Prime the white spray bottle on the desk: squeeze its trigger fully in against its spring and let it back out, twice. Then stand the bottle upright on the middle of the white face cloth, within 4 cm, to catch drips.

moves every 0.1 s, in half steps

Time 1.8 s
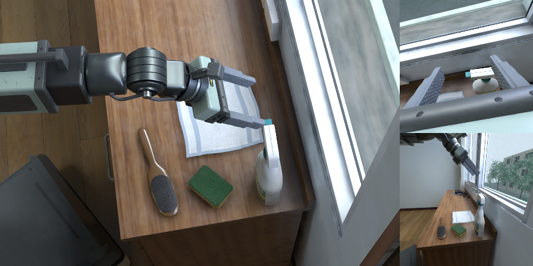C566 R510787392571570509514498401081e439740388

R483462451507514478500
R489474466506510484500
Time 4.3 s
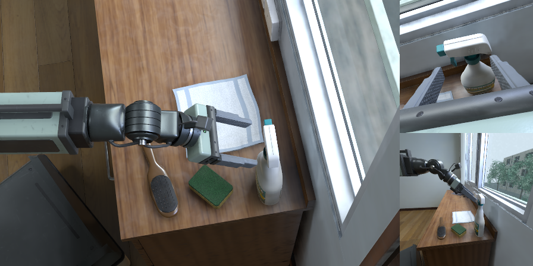C566 R508824387576564506508500400081e432779383

R500550500e500544500
R500548500e500544500
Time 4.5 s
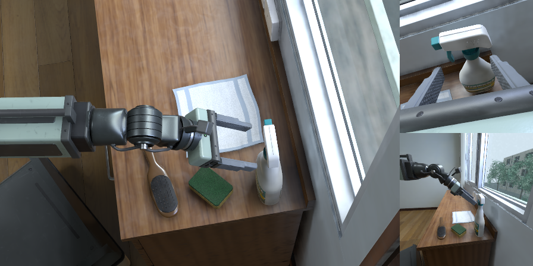C566 R508829387576564506508500400081e432784383

R500548500e500544500
R500550500e500544500
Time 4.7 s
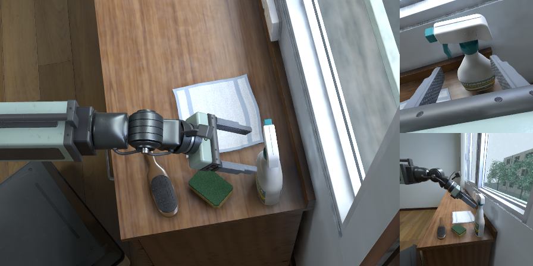C566 R508833387576564506508500400081e432789383

R500548500e500544500
R500544500e497544499
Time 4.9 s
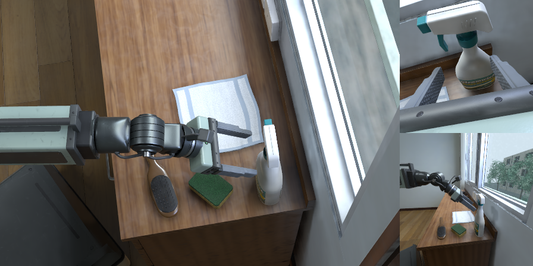C566 R508838387577564506508500400081e432794383

R500536500e494542499
R499524498e496528501
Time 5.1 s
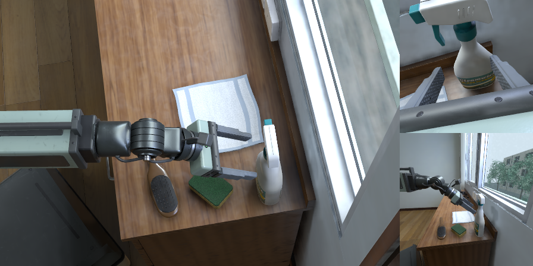C566 R508841387577563506508500400081e431799383

R499512498e498514501
hold
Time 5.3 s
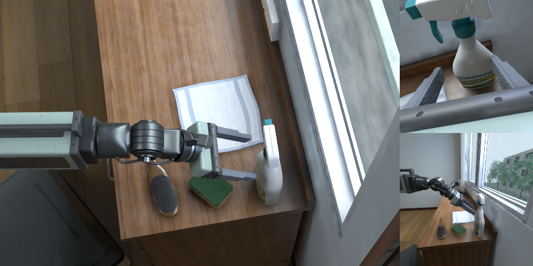C566 R508843386578563506508500400081e431801383

hold
R528472505501500487500
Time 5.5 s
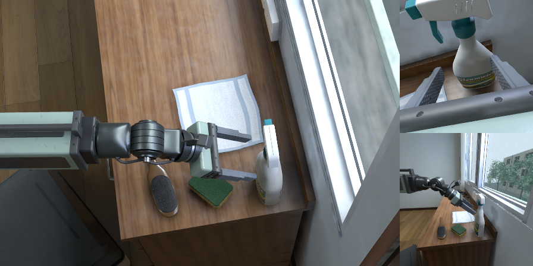C566 R508842387579562506508500400081e431801383

R554450509502500474500
R559464508502500482500
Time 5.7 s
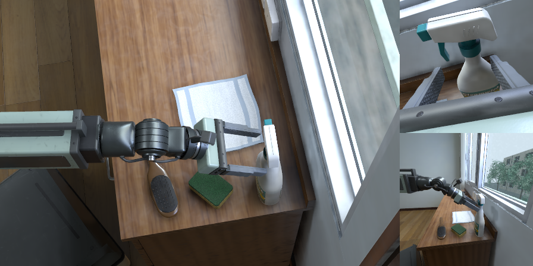C566 R514838387583555507508500400081e433801384

R551484504
R533494502
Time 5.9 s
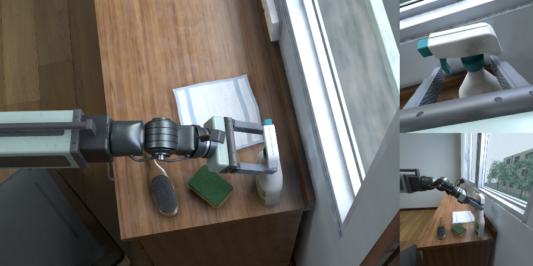C566 R520836388585553507508500400081e438801384

R516498501
hold
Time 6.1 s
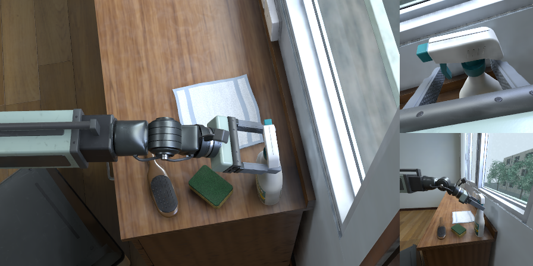C566 R521836388585553507508500400081e440801384

hold
R498498501500500500460
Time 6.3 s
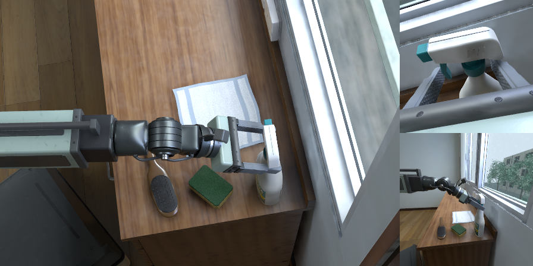C566 R521836388585553507508500400081e440801384

R500498500500500500460
R500500500500500500460
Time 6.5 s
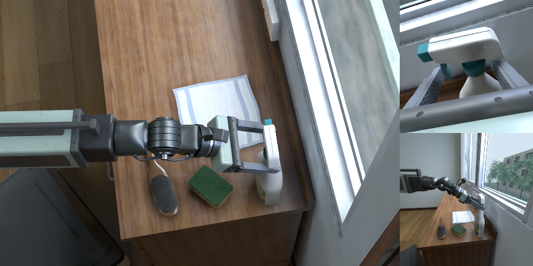C566 R521836388585552507508500400081e439801384

hold
hold
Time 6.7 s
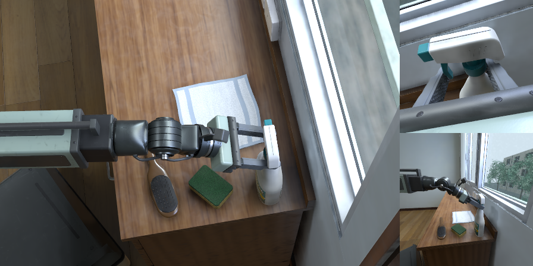C566 R521836388585553507508500400054e439801384

R500500500500500500477
hold
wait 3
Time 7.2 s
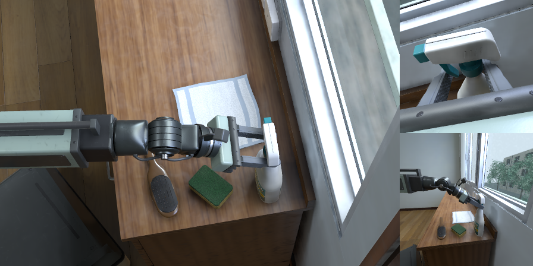C566 R521836388585553507508500400053e439801384

R499498503500500500528
R499498506
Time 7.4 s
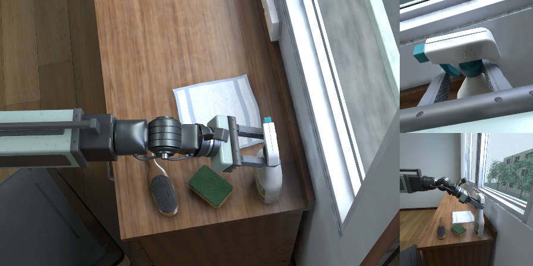C566 R521836388585553507508500400053e439801384

R499498506
hold
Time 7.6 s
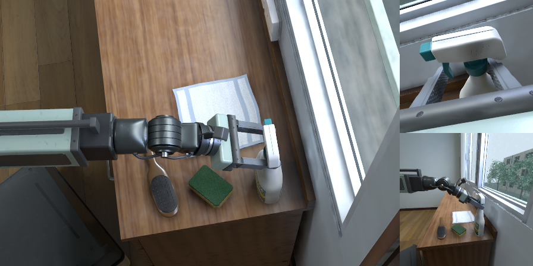C566 R521836389585552507508500400080e439801385

hold
hold
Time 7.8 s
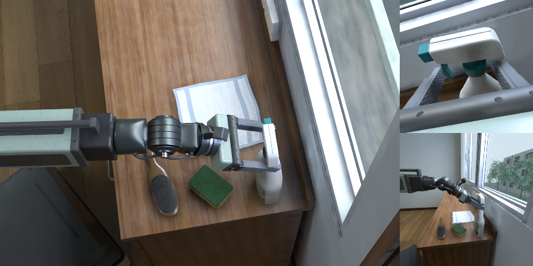C566 R521836389585552507508500400081e439801385

hold
hold
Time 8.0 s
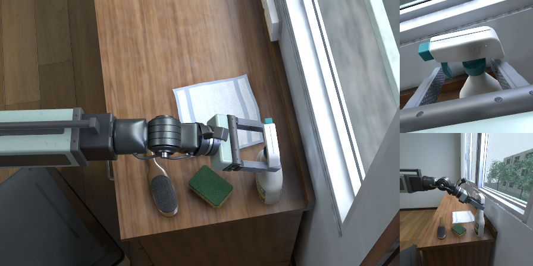C566 R521836389585552507508500400081e439801385

R500500500500500500460
R500500500500500500460
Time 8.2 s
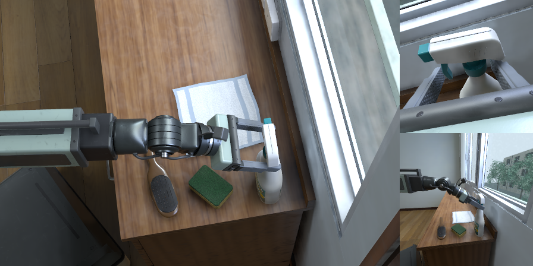C566 R521836389585552507508500400081e439801385

R500500500500500500460
hold
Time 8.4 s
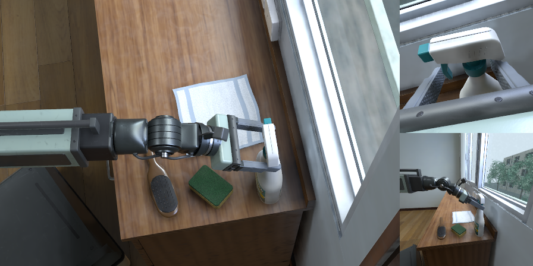C566 R521836389585552507508500400070e439801385

hold
R500500500500500500490
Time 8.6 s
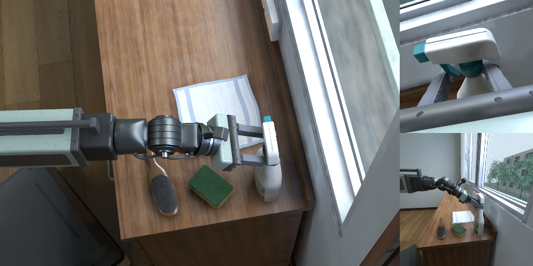C566 R521836389585552507508499400056e439801385

R500498500502502499490
R500498500502502499490
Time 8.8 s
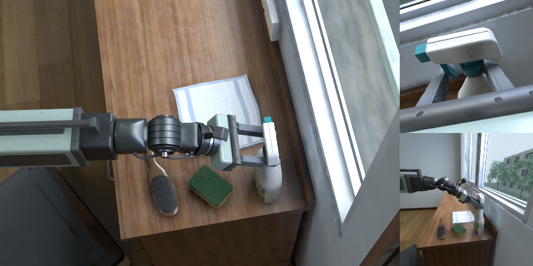C566 R521836389585552506508500400056e439801385

R500498500500500500490
R498498501500500500490
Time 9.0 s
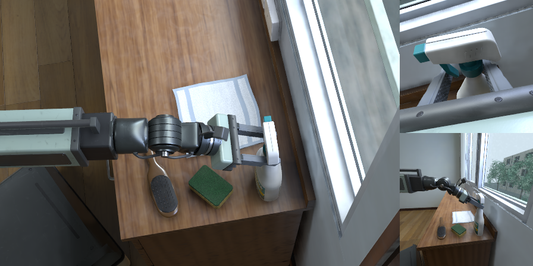C566 R521836389585552506508499400053e439801385

R498498501502500499490
R500498500500500500490
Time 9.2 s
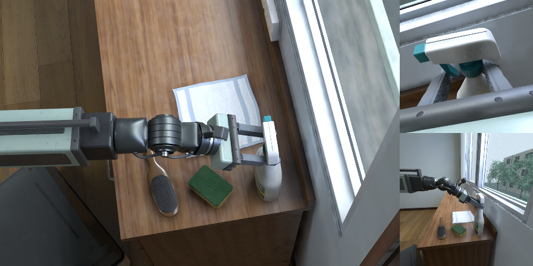C566 R521836389585552506508500400053e439801385

R499500498500500500490
hold
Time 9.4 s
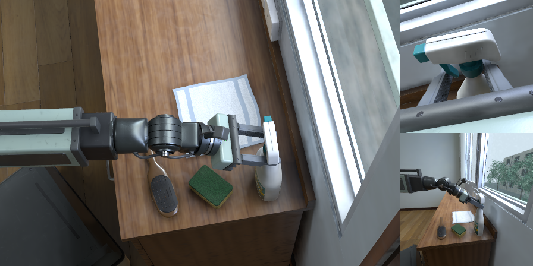C566 R521836389585552506508499400053e439801385

hold
hold
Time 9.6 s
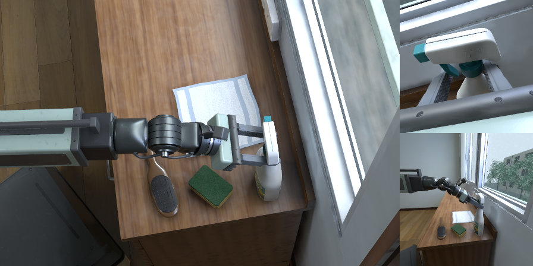C566 R521836389585552506508499400053e439801385

hold
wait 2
R498500504500500500528
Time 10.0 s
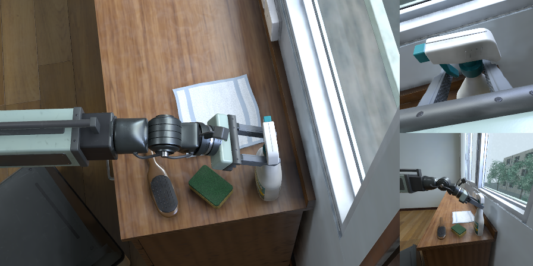C566 R521836389585552506508499400053e439801385

R499500506
R499498506
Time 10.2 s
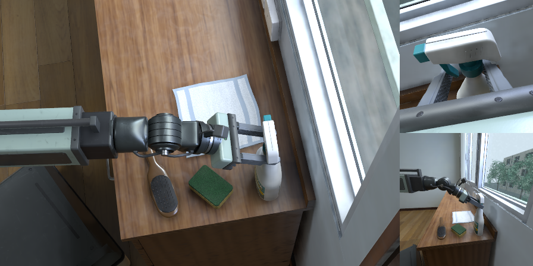C566 R521836390585552506508499400053e439801386

R499498503503500501500
hold
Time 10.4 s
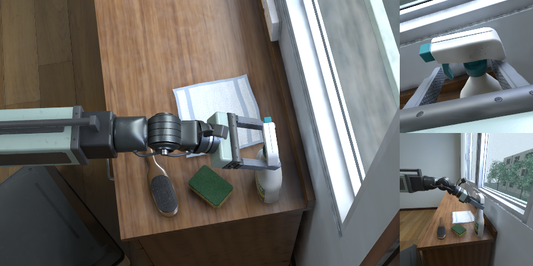C566 R521836390585552507508500400081e439801386

hold
hold
hold
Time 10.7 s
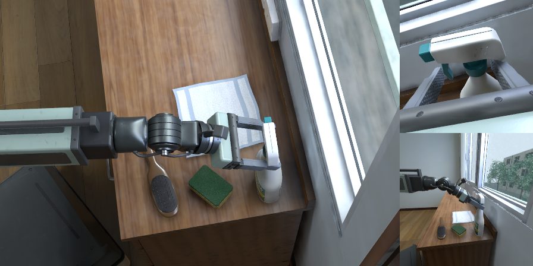C566 R521836390585552507508500400081e439801386

R474500498
R449502496
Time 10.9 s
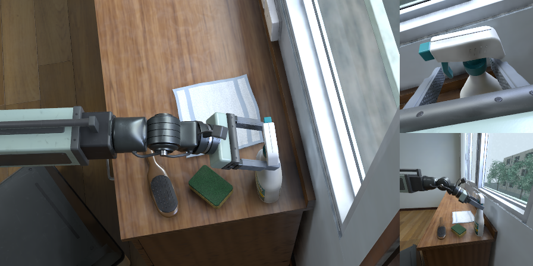C566 R519836390585552507508500400081e437801386

R448510492499500506500
R464520490498500511463
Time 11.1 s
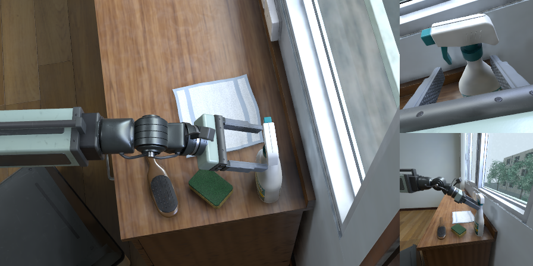C566 R513837389584554507508500400081e432801385

R483514482
R497502478
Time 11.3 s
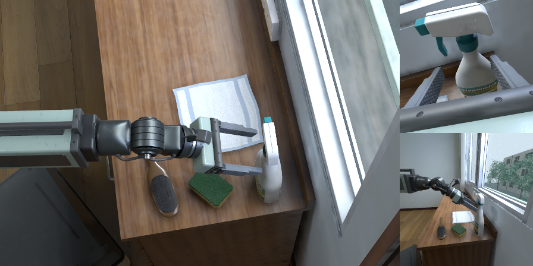C566 R511838387582556506508500400081e431801384

R503500483
R501498494500500500500
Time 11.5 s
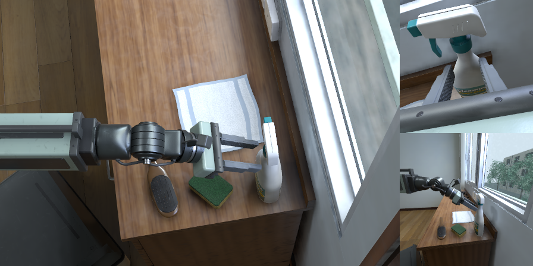C566 R511839385582556506508500400044e431801382

R500498500
hold
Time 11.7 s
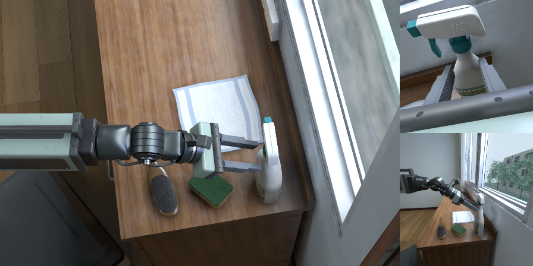C566 R511838385582556506508500400044e431801382

R500500500
hold
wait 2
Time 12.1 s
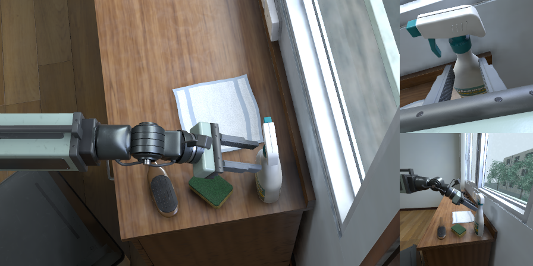C566 R511838385582556506508500400044e431801382

R521488503501500494500
R541478503502500489500
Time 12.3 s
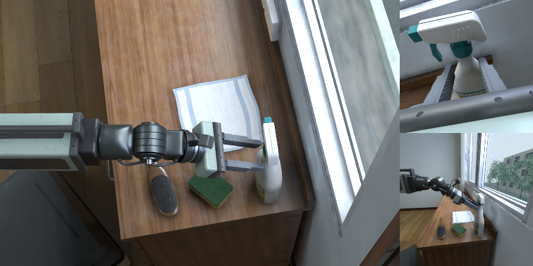C566 R514837386584554507508500400044e432801382

R546484503
R538494503
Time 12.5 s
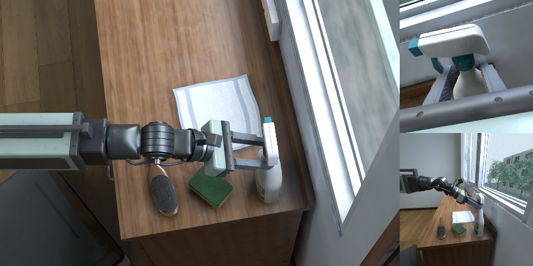C566 R519836386585552507508500400044e436801382

R524498503
R510498500
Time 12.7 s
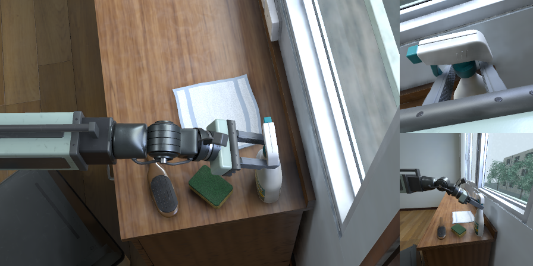C566 R521836386585552507508500400044e439801382

R502498499
R502500499500500500474
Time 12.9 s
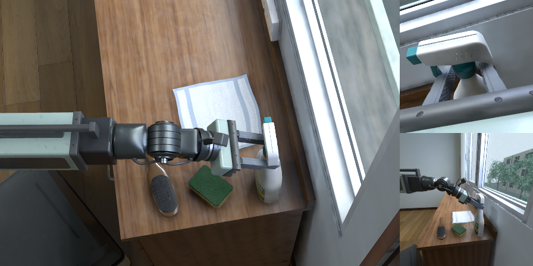C566 R521836386585552507508500400044e439801382

hold
hold
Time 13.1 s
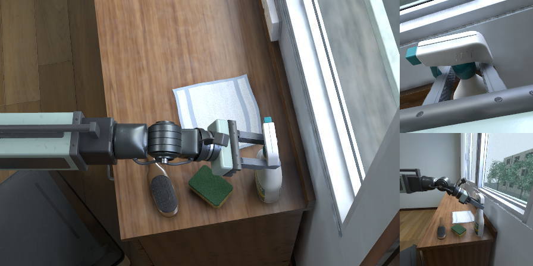C566 R521836386585552507508500400044e439801382

hold
hold
